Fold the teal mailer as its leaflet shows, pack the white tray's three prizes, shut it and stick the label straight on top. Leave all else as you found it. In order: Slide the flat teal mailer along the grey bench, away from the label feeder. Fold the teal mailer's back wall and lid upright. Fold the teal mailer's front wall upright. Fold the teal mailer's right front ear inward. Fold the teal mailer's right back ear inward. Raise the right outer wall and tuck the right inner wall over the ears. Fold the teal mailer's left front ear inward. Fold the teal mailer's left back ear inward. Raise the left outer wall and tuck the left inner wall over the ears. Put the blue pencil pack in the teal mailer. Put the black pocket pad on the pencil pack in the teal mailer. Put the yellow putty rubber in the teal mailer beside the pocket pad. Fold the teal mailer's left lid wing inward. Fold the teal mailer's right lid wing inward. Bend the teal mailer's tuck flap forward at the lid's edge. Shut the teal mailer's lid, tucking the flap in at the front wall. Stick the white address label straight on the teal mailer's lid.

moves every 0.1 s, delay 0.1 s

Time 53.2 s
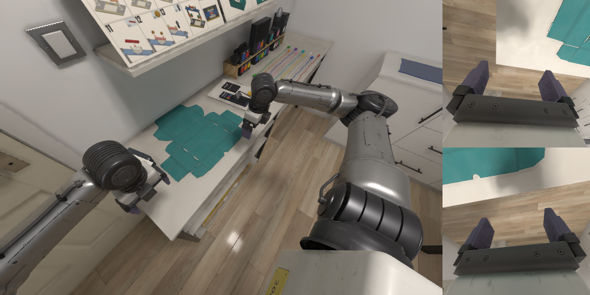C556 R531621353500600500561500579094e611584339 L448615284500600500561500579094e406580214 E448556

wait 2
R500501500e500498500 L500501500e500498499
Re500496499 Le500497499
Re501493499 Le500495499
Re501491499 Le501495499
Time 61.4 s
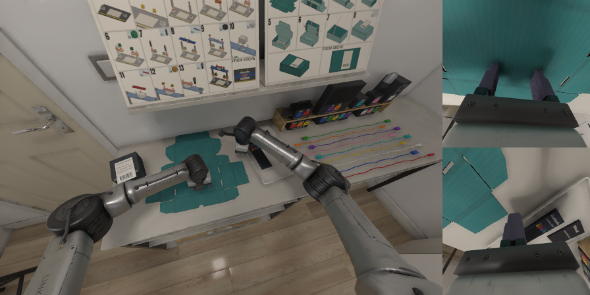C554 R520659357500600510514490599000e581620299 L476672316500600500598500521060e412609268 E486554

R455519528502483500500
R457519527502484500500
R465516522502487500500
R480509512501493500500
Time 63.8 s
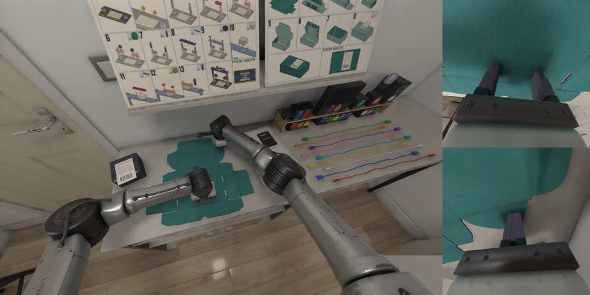C554 R496669372497599512482488598000e549614302 L481672302500600501598500521060e409611265 E486554

L507512477
L507512478
L506512478
L507512477
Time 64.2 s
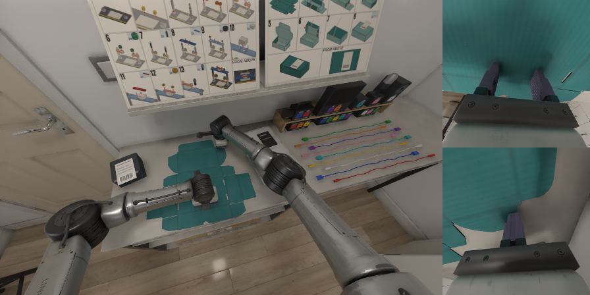C554 R496669372497599512482488598000e549614302 L483672297500600501598500521060e409613265 E486554

L507512477
L507512478e501506498
L504511485
L502510490
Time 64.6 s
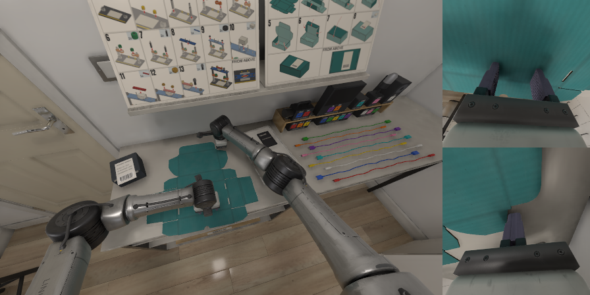C554 R496669372497599512482488598000e549614302 L485672292500600501598500521060e409613264 E486554

hold
hold
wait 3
R501502496
R501503495
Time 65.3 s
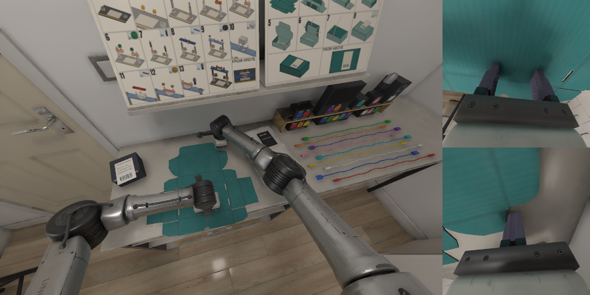C554 R496669372497599512482488598000e549614302 L485672291500600501598500521060e409613264 E486554

hold
R501502496
hold
hold
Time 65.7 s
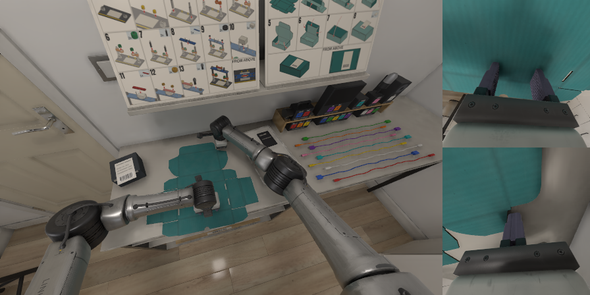C554 R496669371497599512482488598000e550614302 L485672291500600501598500521060e409613264 E486554

R506502500500503500500 L499502499499501500500
R511502503500506500500 L497497504
R510501503 L496502505500501500500
L498508504
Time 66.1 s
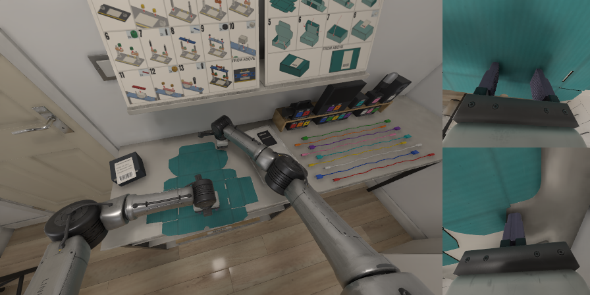C554 R499670372497599512486488598000e550614303 L485672292500600500598500520060e408612265 E486554

L499510501
hold
hold
hold
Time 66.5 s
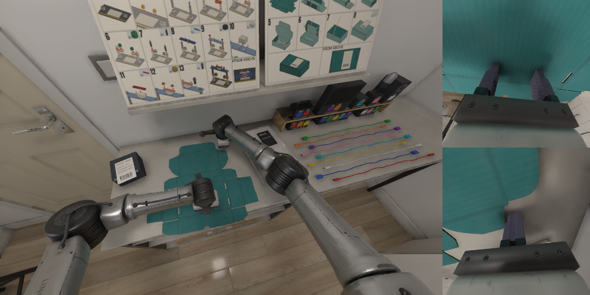C554 R499670372497599512487488598000e551614303 L484672293500600500598500520060e409612265 E486554

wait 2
R500499501
R500499502
R500499502
R500499501
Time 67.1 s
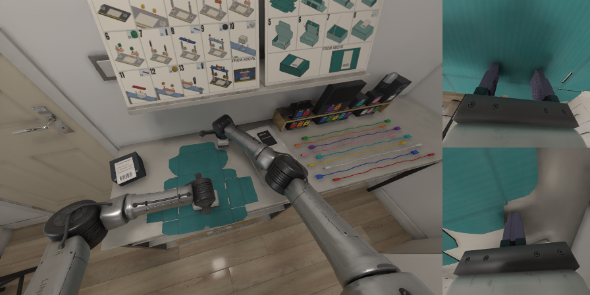C554 R499669373497599512487488598000e550614303 L484672293500600500598500520060e409612265 E486554

hold
hold
R500505501499501500500
R500510501498501499500
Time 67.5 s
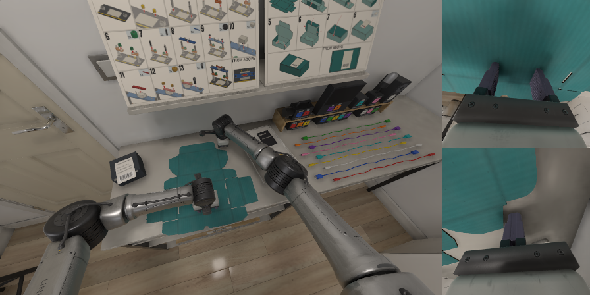C554 R499669373497599512487488598000e550614303 L484672293500600500598500520060e409612265 E486554

R499510500
R500506499
R501502496
R501501493
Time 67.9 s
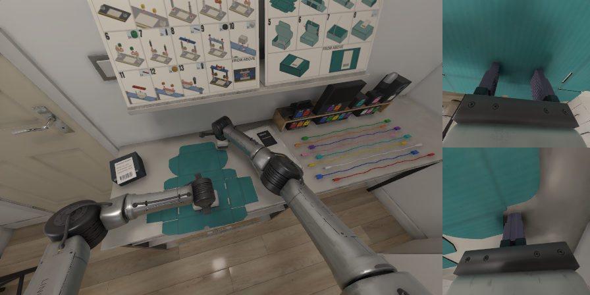C554 R499673373498599510488490599000e547613302 L484672293500600500598500520060e409612265 E486554

R500500492
R500500493
R501497496500500501500
R501494497499499502500
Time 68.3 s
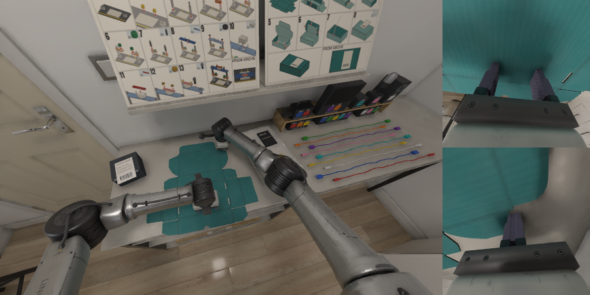C554 R499672370498599511488489599000e550616302 L484672293500600500598500520060e409612265 E486554

R501490497496499506500
R501487496494499511500
R500485495492498515500
R500485494490498517500
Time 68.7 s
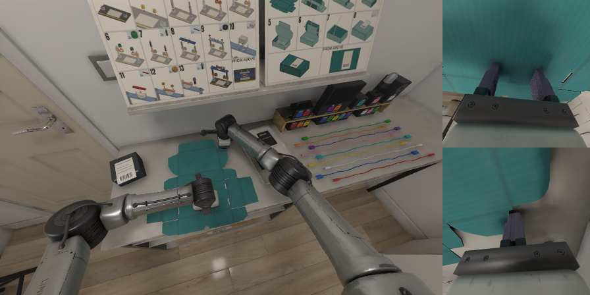C554 R499668370487599506489492599000e554616302 L484672293500600500598500519060e409612265 E486554

R500484493489499518500
R500483491490499518500
R500482490490499519500
R500481488490499519500
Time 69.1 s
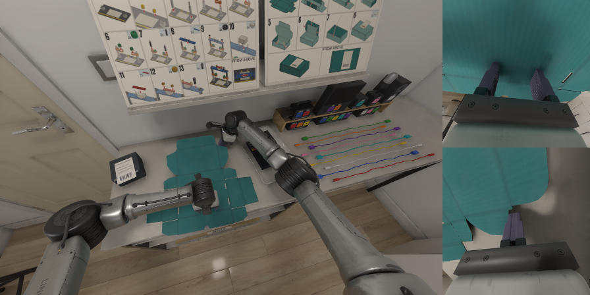C554 R499661368463593493488503599000e560617302 L484672293500600500598500519060e408612265 E486554

R501479484490500519500
R501476480489501518500
R502474474488501516500
R503472469489500514500
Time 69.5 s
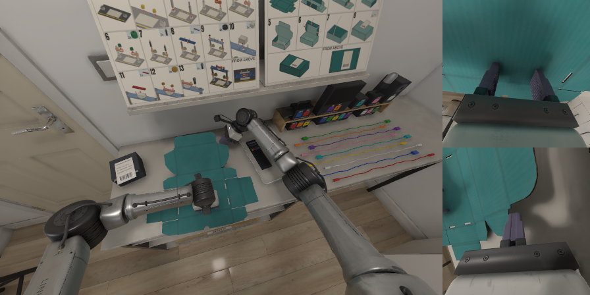C554 R500651362441578482488514598000e567621300 L484672293500600500598500519060e408612265 E486554

R505473462491499510500
R506474457495497507500 L499510500501500500500
R506479455502494504500 L499509500507500502500
R506483458509493503500 L499509499515500503500
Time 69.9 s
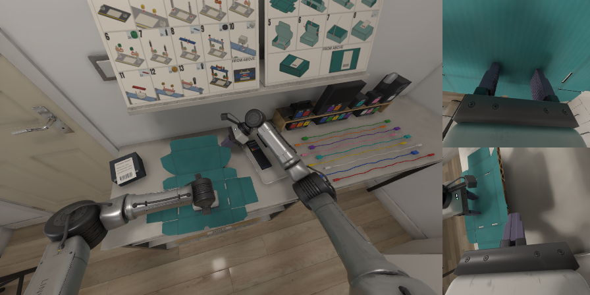C554 R502639348431568475484520597000e577628295 L484672293500600501598500519060e408612265 E486554

R505488463514493502500 L499509499519500504500
R505491467517492503500 L499509499520500504500
R505496468517490502500 L499509499520500504500e501505498
R505500468516488501500 L499509498520500504500e502506498
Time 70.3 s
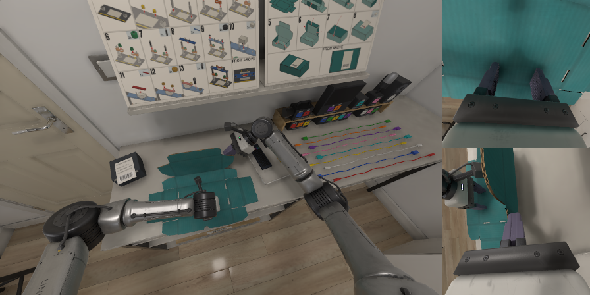C554 R504634334431570482474499597000e587633288 L484671293495597526598500519060e408613264 E486554

R505504468514486499500 L499510498520500504500e504508498
R505506467514485498500 L499510498519500504500
R505508467515485496500 L499510498519500504500
R504511469516487495500 L499509498519500504500
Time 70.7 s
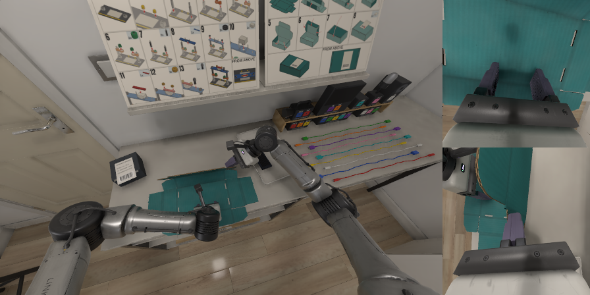C554 R506635321435574485457480588000e594636283 L484670292490585551598500519060e409614264 E486554

R504514471516488494500 L499509498519500504500
R504516472515489493500 L499509498518500503500e508511498
R503518474515490492500 L499508498518500503500e510510499
R503519477516492491500 L499507498517500503500e510509499
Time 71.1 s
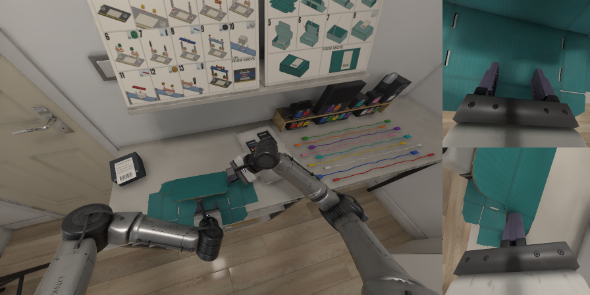C554 R508641310444583493441466573000e600637280 L484669291486568572598499519060e411617264 E486554

R503521478516493490500 L500508497510500502500
R503521479515494490500 L500509497503500501500
R501514487509496493500 L499509498
R500504496503499498500
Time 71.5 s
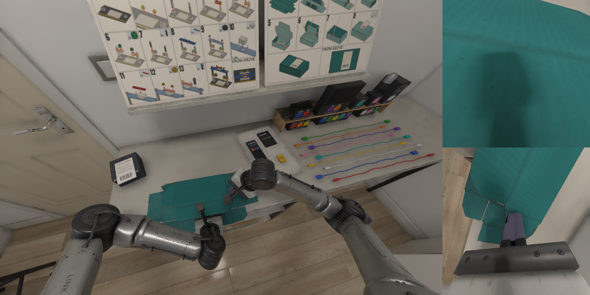C554 R509649302456589507429460559000e603638277 L485668291484556581598500519060e414619264 E486554

R499494505494502504500
R498485513488504508500
R497480519484506510500
R497481521484508510500
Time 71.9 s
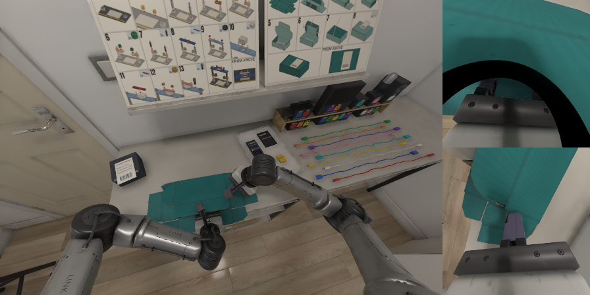C554 R509645305450587500434462565000e602637278 L485668291484556581598500519060e414619264 E486554

R497484521484509509500
R497485522485509507500
R496487524485510506500
R496489526485511505540
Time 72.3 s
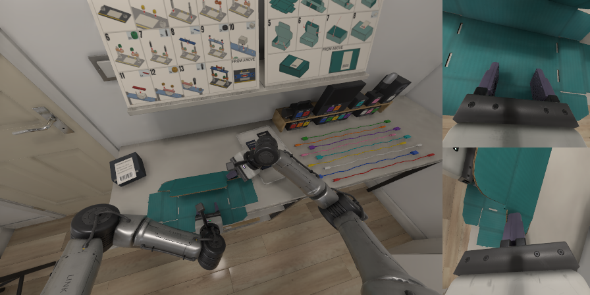C554 R507638315440579488447471580000e599636281 L485668291484556581598500519060e414619264 E486554

R496492527485512504540
R496495527486513503540
R496497528486514502540
R496498528486514501540
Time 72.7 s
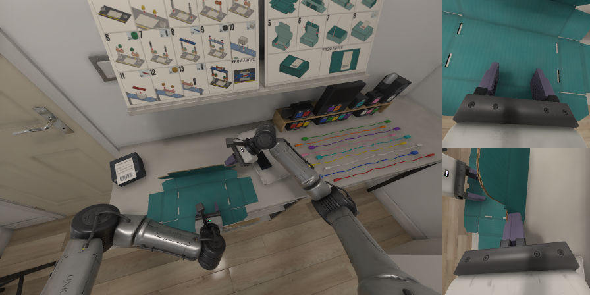C554 R505635326433572483463487592000e594635285 L485668291484556581598500519060e414619264 E486554

R496502529485511499540
R495506530484508498540
R495510531483507497540
R494512532483506496540
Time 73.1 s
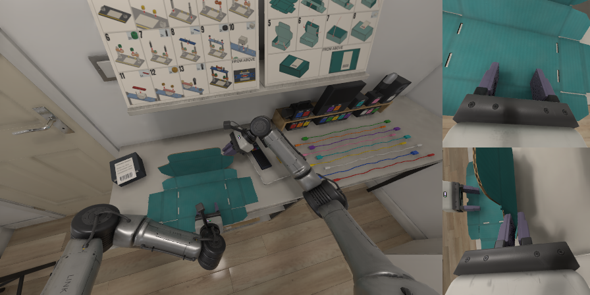C554 R503636339431569477477509597015e586632290 L485668291484556581598500519060e414619264 E486554

R493516538486503497540
R492519541491501498540
R495514528495500499533
R499506510
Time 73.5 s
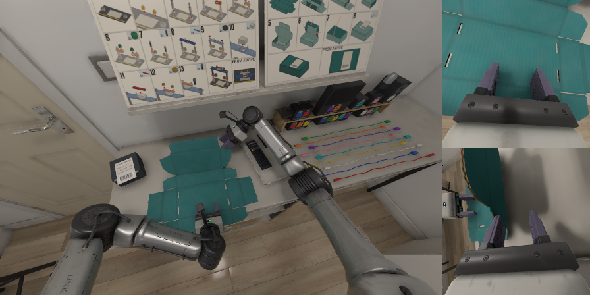C554 R500642355433566468481527594051e573625298 L485668291484556581598500519060e414619264 E486554

hold
hold
hold
hold
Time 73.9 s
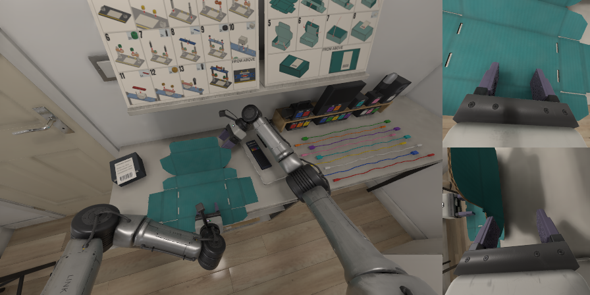C554 R500643356433566467481528594070e570622299 L485668291484556581598500519060e414619264 E486554

R500502498
R500502497
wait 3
R496512497502498492500
R493522496503496485500
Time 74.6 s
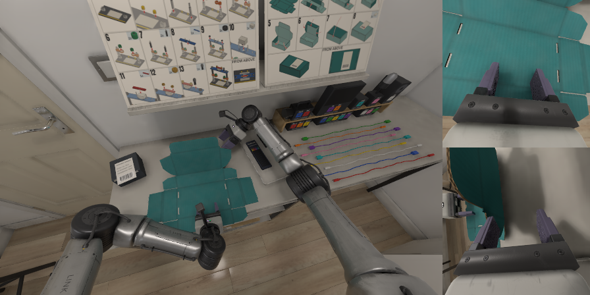C554 R500643355433567467481528594070e570623299 L485668291484556581598500519060e414619264 E486554

R489526495504495482500
R487527493504495482500
R486528492504495481500
R487529492504496481500
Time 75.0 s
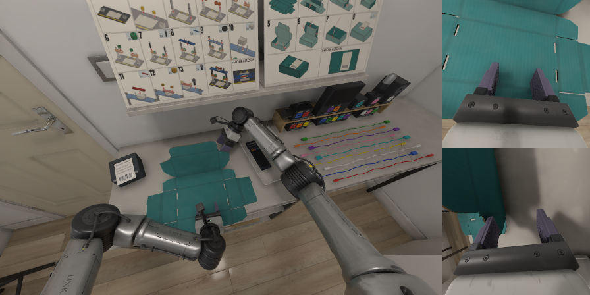C554 R498651355452581467481528594070e564619301 L485669291484556581598500519060e414619264 E486554

R487531489504496482500
R488530485505496482500
R491523487505495482500
R492521489505495482500
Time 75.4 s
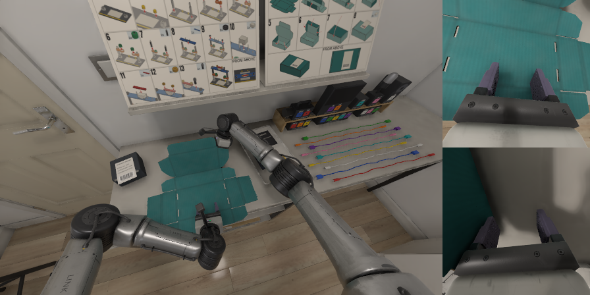C554 R493662352477592469482528594070e554617302 L485668291484556581598500519060e414619264 E486554

R491519487504495483500
R492516484504496486500
R496506483502498491500
R500496479
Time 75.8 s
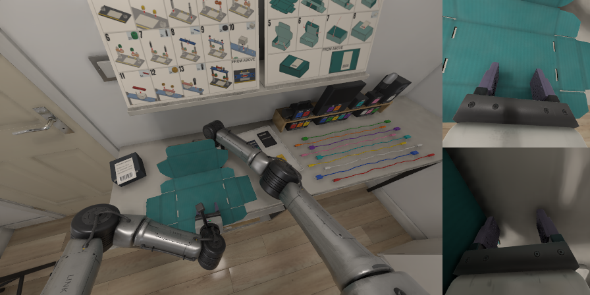C554 R490669347501597474482526595069e546617300 L485668291484556581598500519060e414619264 E486554

R503488477500500500500
R505487476501500501500
R505490473504500501500
R505493471508500501500
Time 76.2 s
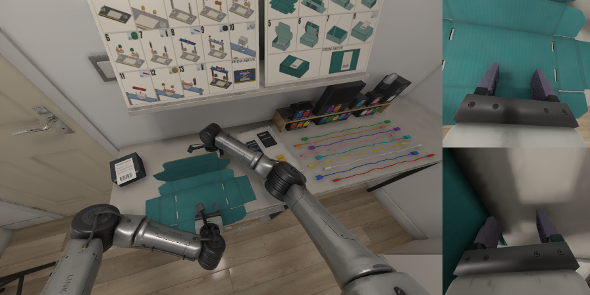C554 R490665340505597476482525595069e552621299 L485669291484556581598500519060e414619264 E486554

R504497470511500502500
R504501471513500503500
R503506473511501504500
R502510477508501503500
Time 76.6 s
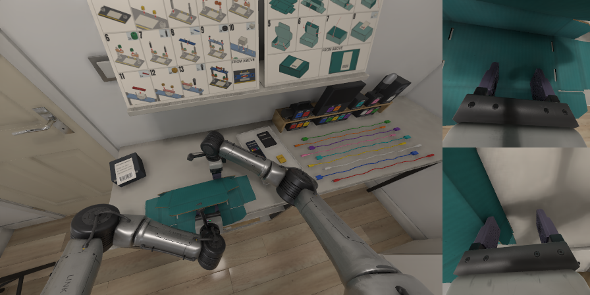C554 R493662330503600491480510598069e563627297 L485669291484556581598500519060e414619264 E486554

R501514481505501502500
R500516484
R499518487501501501500
R499522488
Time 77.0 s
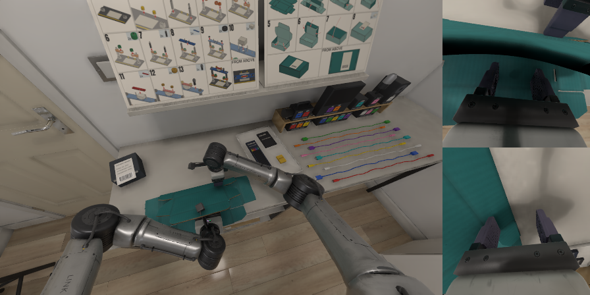C554 R494665324501600500480500598068e569631294 L485669291484556581598500519060e414619264 E486554

R499526488
R499529489
R498527490
hold
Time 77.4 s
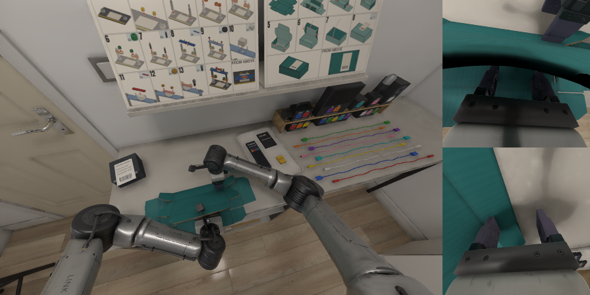C554 R494667323501600498480502598070e569632293 L485669292484556581598500519060e414620263 E486554

hold
hold
hold
hold
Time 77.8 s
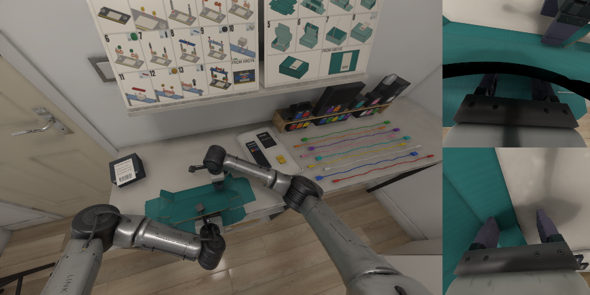C554 R494668322502600496480504598070e568632293 L485669292484556581598500519060e414620263 E486554

hold
hold
hold
hold
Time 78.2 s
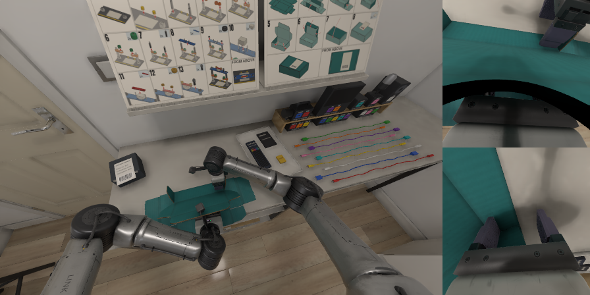C554 R494669322502600497480503598070e569632293 L485669291484556581598500519060e414620264 E486554

hold
R496502499
R495490504502502502500
R494484513496502501500
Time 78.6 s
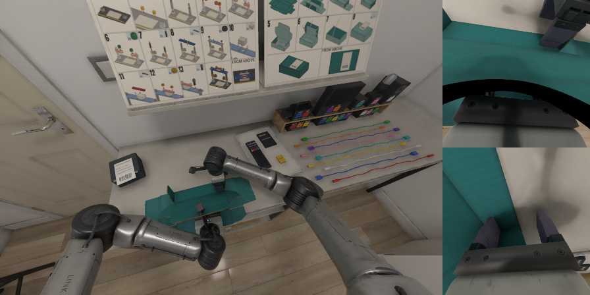C554 R494669322502600497480503598070e569632293 L485668291484556581598500519060e414619264 E486554

R494485521490501500500e483482514
R497488528485501498500e479472518
R504489531484501497460e479469518 L499509499497500499500
R519489529489501498460e495475514 L499511499491500498500
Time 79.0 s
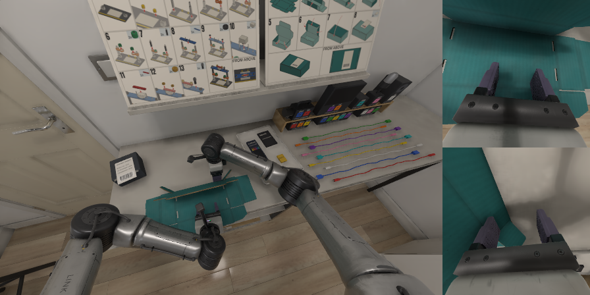C554 R492663330503599484481516597070e563624298 L485668291484556581598500519060e414619264 E486554

R534491524496500500460e520479511 L498512500484500497500
R548494517502500501500e541486506 L499513500480500496500
R555496511504500501460 L500514499479499496500
R554498503505500501460 L499514498479499496500
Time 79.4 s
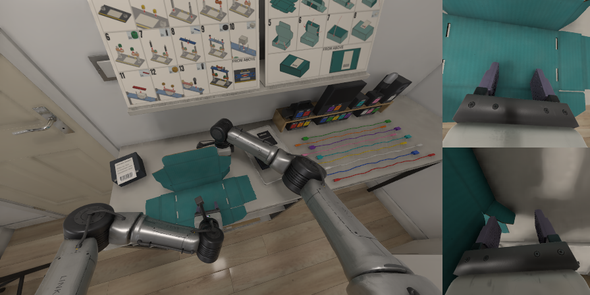C554 R504659341504597476481524595060e568615303 L485669292487569571598500519060e412617264 E486554

R549499496506500501460 L499514498479500496500
R540501482506500501460 L499514498479500496500e494495499
R530502469505500501467 L499514497480499496500e496495500
R520504456504500501500 L499514497480499496500
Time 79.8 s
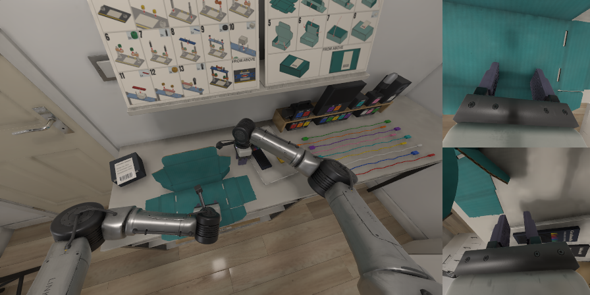C554 R524658340503599484481516597024e589616299 L484670293491586549598500519060e409614264 E486554

R515504447504500500500 L499513497480500496500
R512505442505500500500 L499509497480500497500
R510505441505500501500 L498504499481500497500
R509505442504500501500 L491498505484500497500
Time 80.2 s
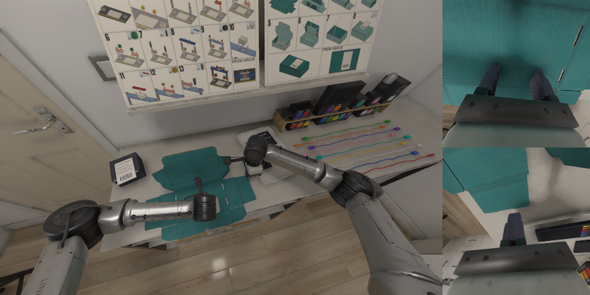C554 R531659321502600492481508598000e604619291 L484671293496597524598500519060e408612265 E486554

R506504444504500501500 L482493513487500498510
R498504449503500501500 L469493523491500498500
R489506453503500501500 L462497528494500499500
R477507457 L463503526496500499500e484491494
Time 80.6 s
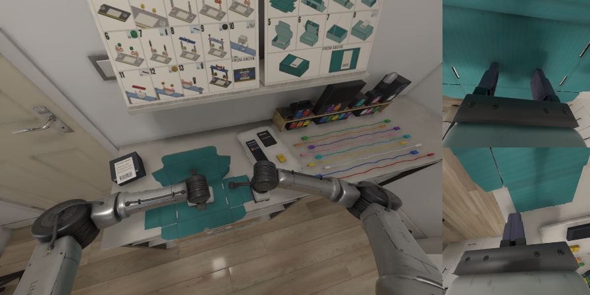C554 R534660299500600498481502598000e613622283 L478669298499600504598500519066e404609264 E486554

R467508460 L472507520497500499500
R459507464500500500500e459519512 L484512512
R455507465e453507520 L494514504
R454507466e448502522 L500512500
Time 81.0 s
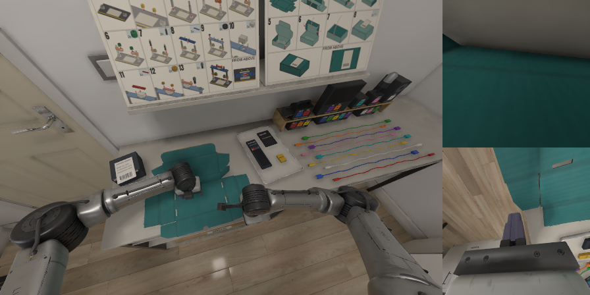C554 R522662282500600500481500598000e603630284 L466671307501600500598499519070e400606262 E486554

R458508469e449500520
R473505479e466500513
R491502492e487499505
hold
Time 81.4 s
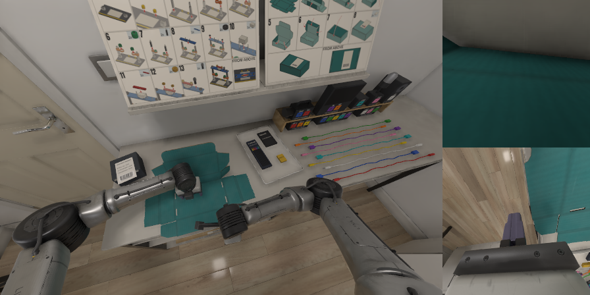C554 R506665270500600501481499598000e584630292 L466672307500600500598500519070e400607262 E486554

hold
hold
hold
R501499501
R501499502
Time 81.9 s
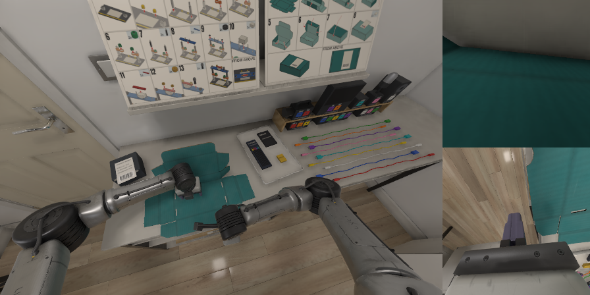C554 R505666269500600500481500598000e583630292 L466672307500600500598500519070e400607262 E486554

hold
hold
hold
R497511505500496500500
